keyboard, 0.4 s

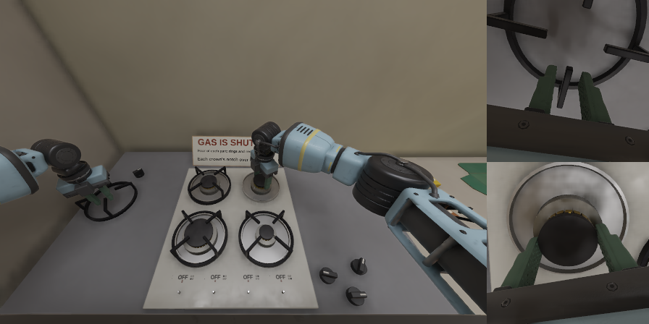R 73 501 427, 1 100 0, 46 0 -89, 64. L -486 490 329, 0 100 0, 85 0 52, 27. Base. Head 0 44. Camera 553, 0 69 73, 100 0 0

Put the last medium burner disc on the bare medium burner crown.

R> d1 f5 z17 L> f6 x27
